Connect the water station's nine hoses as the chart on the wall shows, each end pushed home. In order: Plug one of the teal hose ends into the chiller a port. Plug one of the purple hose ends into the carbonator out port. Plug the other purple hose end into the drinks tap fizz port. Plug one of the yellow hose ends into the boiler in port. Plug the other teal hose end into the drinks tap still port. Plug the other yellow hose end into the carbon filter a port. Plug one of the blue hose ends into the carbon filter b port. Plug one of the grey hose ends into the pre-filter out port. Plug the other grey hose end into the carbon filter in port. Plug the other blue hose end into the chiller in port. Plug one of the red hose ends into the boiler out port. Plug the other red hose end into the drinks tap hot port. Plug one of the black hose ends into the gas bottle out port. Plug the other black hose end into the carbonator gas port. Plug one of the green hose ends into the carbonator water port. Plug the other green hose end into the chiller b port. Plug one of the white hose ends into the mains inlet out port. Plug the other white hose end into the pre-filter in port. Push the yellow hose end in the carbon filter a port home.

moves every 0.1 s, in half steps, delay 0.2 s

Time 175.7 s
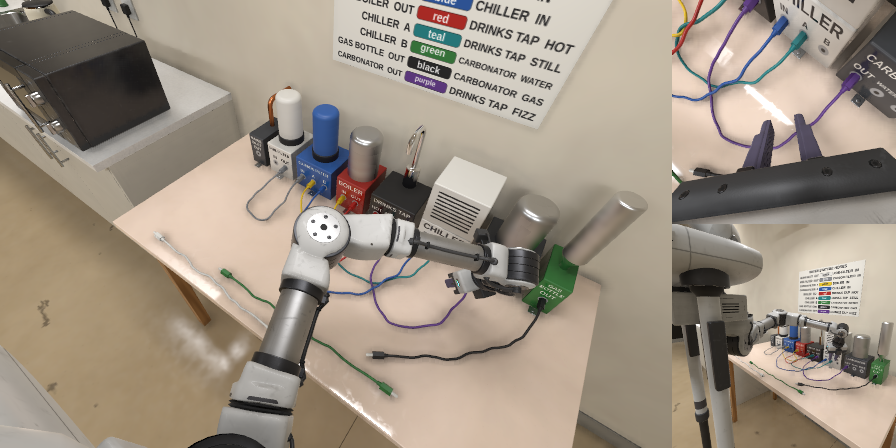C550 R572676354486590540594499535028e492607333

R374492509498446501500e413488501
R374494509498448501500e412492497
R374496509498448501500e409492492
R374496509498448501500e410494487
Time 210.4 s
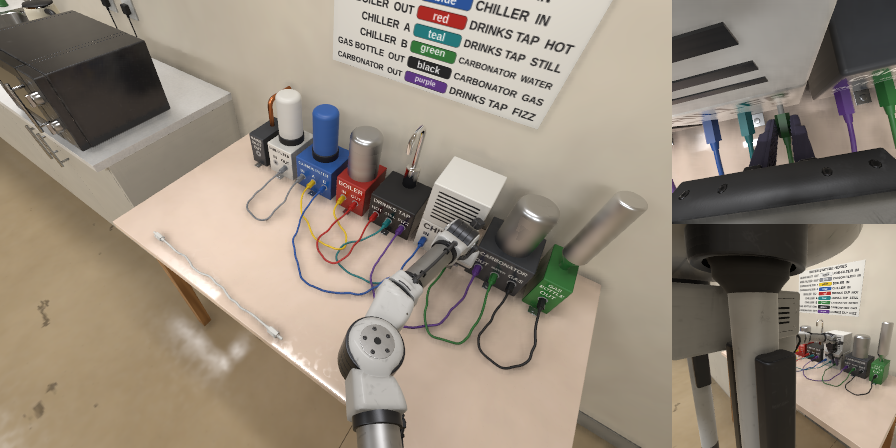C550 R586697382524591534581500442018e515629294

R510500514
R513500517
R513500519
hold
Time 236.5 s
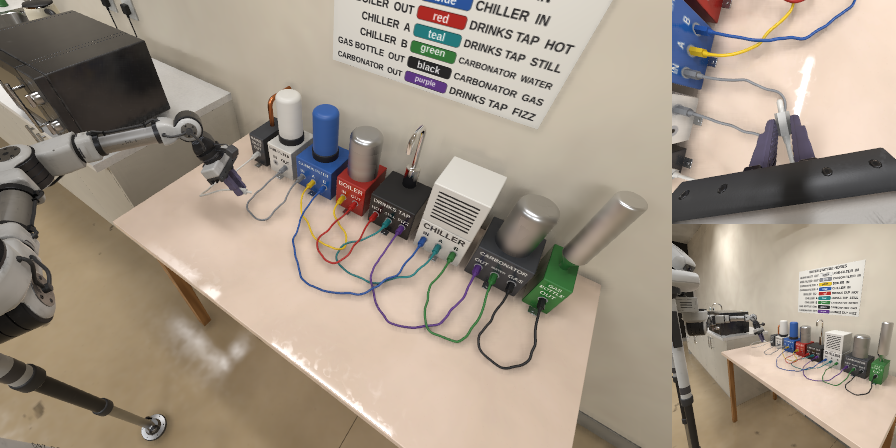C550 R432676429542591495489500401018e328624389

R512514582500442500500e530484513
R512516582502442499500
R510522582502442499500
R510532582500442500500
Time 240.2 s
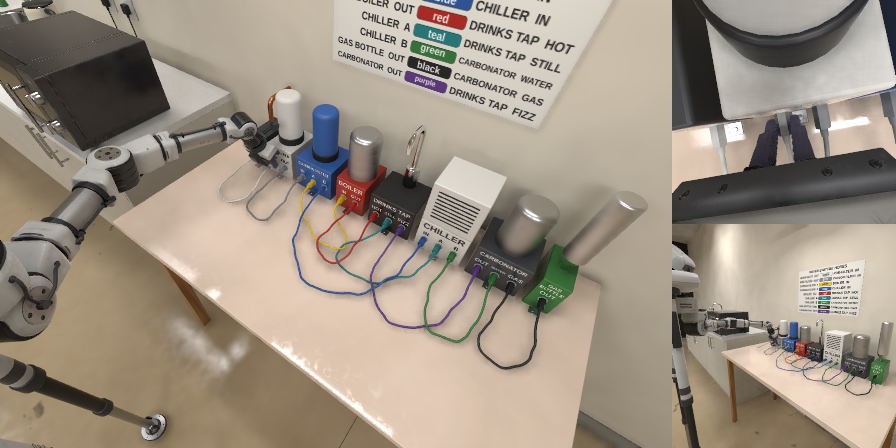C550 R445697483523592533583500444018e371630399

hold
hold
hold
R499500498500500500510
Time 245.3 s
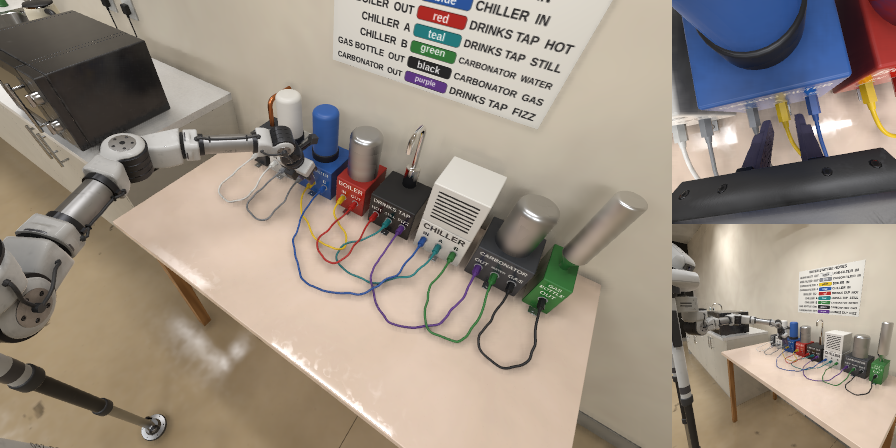C550 R479689455524591534582500442029e383621398

R505528511
R503520505
hold
R500502500
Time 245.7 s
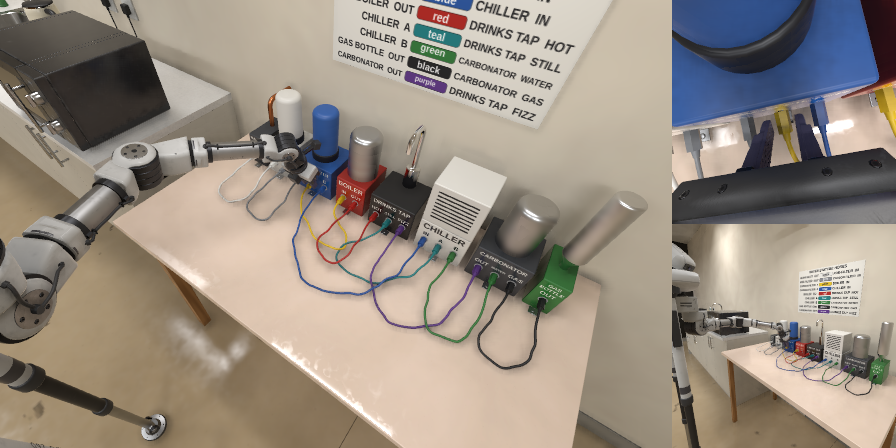C550 R481696458524591534582500442029e387626397

R500500500
hold
R500500500499500498471
R500500500
hold
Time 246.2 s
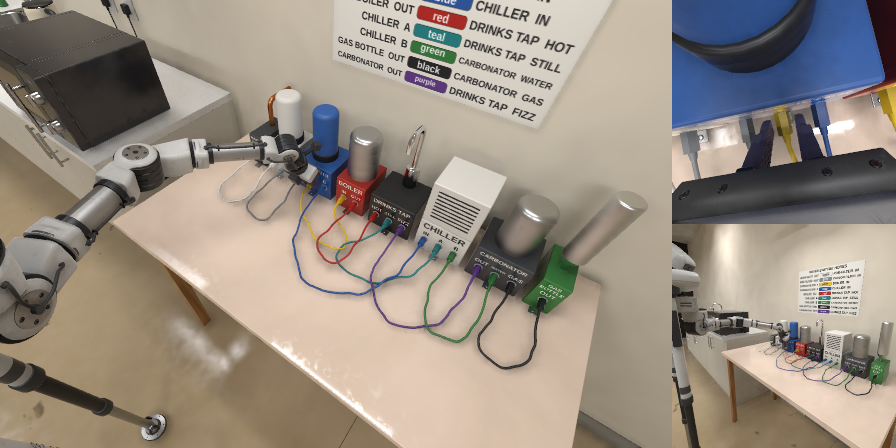C550 R481697458524591534582500442029e388627397

hold
hold
hold
hold
hold
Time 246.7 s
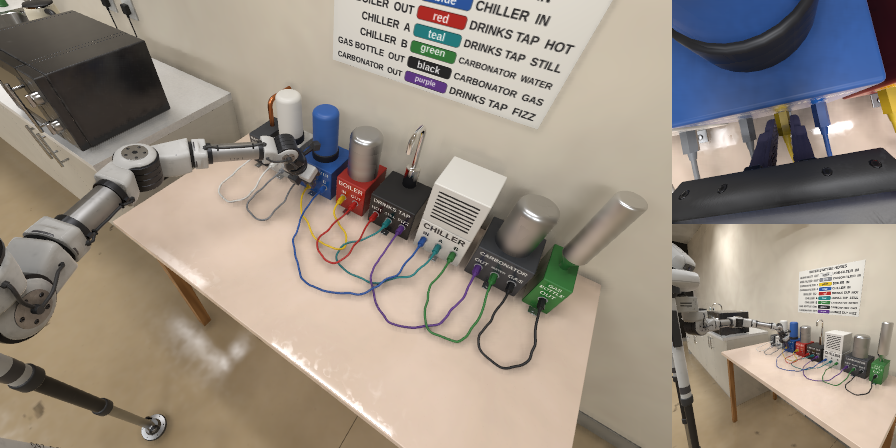C550 R481697458525591534582499442017e387627397

hold
R503500503
R503500505
R506500507
R506500507502502499500
R508500508
R509500510
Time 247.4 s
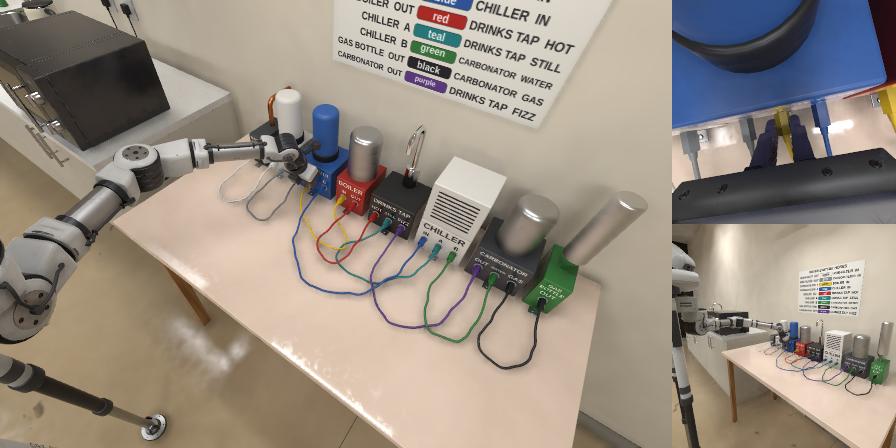C550 R481697458524591534582500443017e388627397

R509500510
R509502512
hold
R509502510
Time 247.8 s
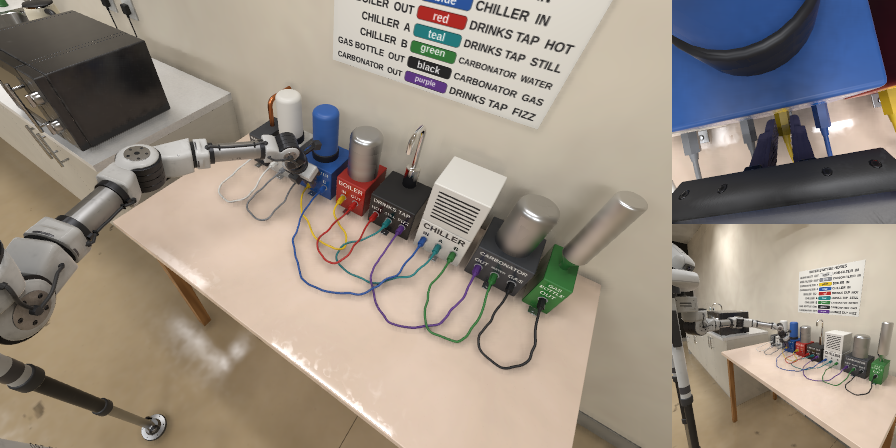C550 R481697458523591533582500442017e389627397

R505502505
R502502501e492494502
R502502499e494492502
R499500496
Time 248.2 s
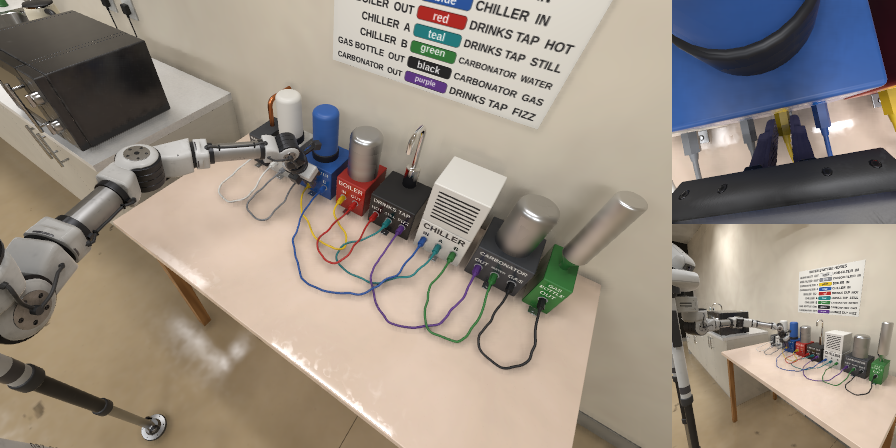C550 R481697458524591534582500442017e389627397

hold
hold
R499500498500500500511
R500500500
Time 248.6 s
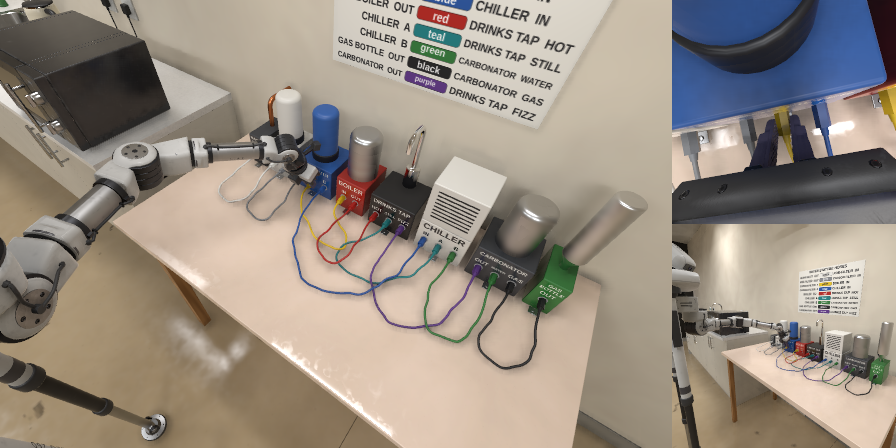C550 R481697458525590535582500442017e387626397

hold
hold
hold
hold
hold
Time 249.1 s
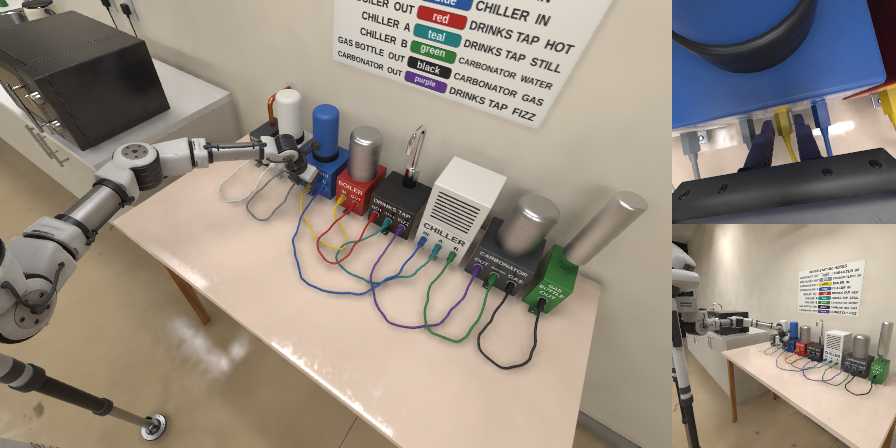C550 R481697458525590535582500442028e388626397

hold
R497484497
R494466491
R487448481
R479438466
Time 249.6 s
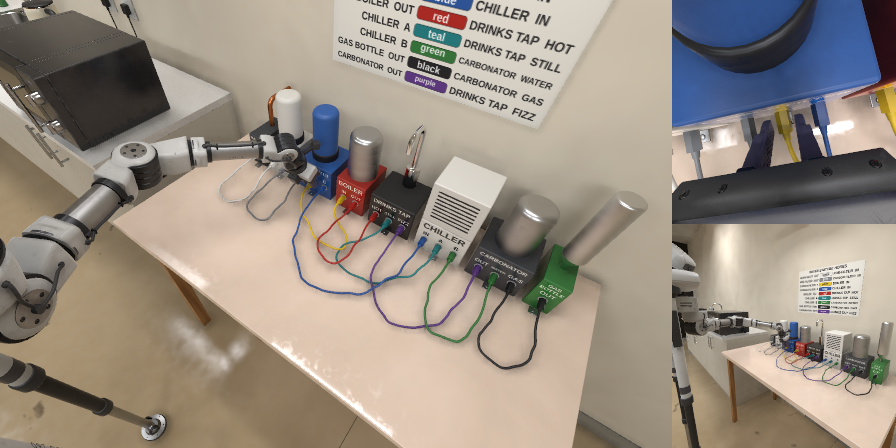C550 R480694458525590535582500442028e387626397

R467428453e443446505
R462432444e440442502
R473456460
hold
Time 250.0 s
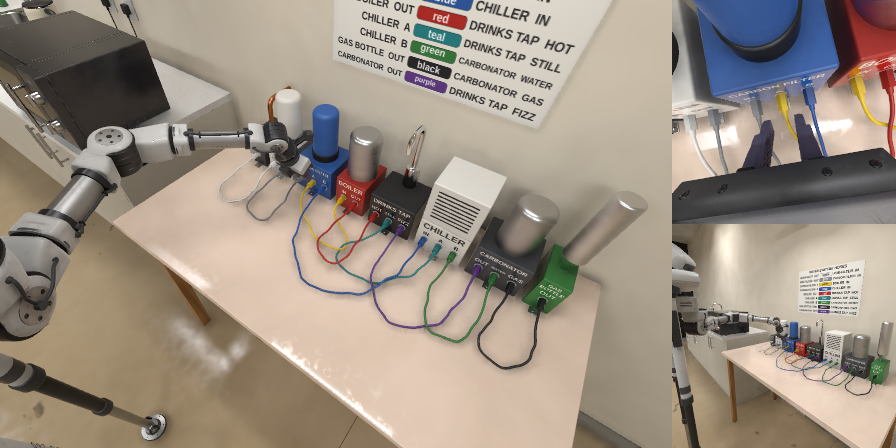C550 R475681450525590535582500442028e378617398

hold
hold
R480468470498502501540
R462440444498502501540
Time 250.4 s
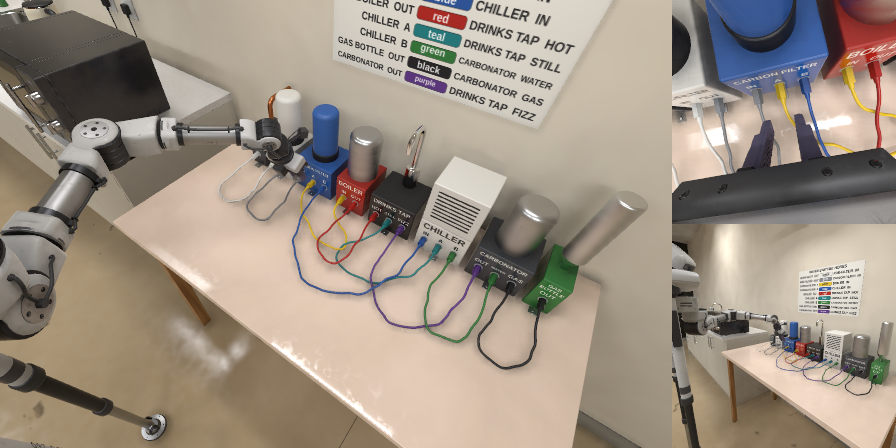C550 R473677447525590535582500442028e373612398

R456438437501500502540e444452490
R462458444501500502540e454460490
R472480458498500501540e464472491
R480494470498500501531e476486494
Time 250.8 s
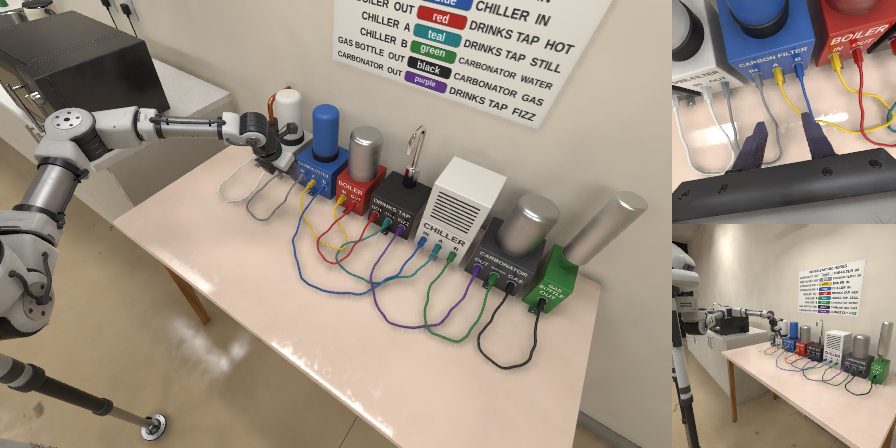C550 R465666436525590535581500442052e364606397

R488502485e485498498
R495502495
hold
hold
